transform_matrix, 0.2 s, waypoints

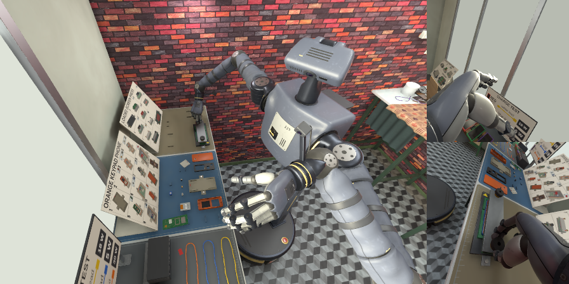R 252 -578 908, -1 1 -100, 55 84 0, 20, tips 5 29 123, 24 60 124, 7 68 126, -10 40 62, -21 39 56. L 481 245 1409, 81 -46 -38, -58 -73 -35, 96, tips 15 12 123, 21 -106 124, 4 -106 125, -13 -107 122, -28 -104 102. Base. Camera 613 428 1805, -29 -63 -72, -91 41 1
right matrix: -0.838 0.546 -0.007 0.252 0.546 0.838 0.006 -0.578 0.009 0.001 -1.000 0.908; gripper: 0.020; thumb: 0.005 0.029 0.123; index: 0.024 0.060 0.124; middle: 0.007 0.068 0.126; ring: -0.010 0.040 0.062; little: -0.021 0.039 0.056
left matrix: 0.115 -0.581 0.806 0.481 -0.505 -0.733 -0.456 0.245 0.855 -0.354 -0.378 1.409; gripper: 0.096; thumb: 0.015 0.012 0.123; index: 0.021 -0.106 0.124; middle: 0.004 -0.106 0.125; ring: -0.013 -0.107 0.122; little: -0.028 -0.104 0.102
base: 0.000 0.000 0.000

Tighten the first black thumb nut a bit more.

right matrix: -0.780 0.626 0.001 0.257 0.626 0.780 0.004 -0.581 0.001 0.004 -1.000 0.909; gripper: 0.005; thumb: 0.022 0.054 0.115; index: 0.022 0.052 0.121; middle: 0.005 0.050 0.118; ring: -0.010 0.040 0.059; little: -0.021 0.039 0.054
left matrix: 0.117 -0.582 0.805 0.483 -0.505 -0.733 -0.456 0.245 0.855 -0.353 -0.380 1.409
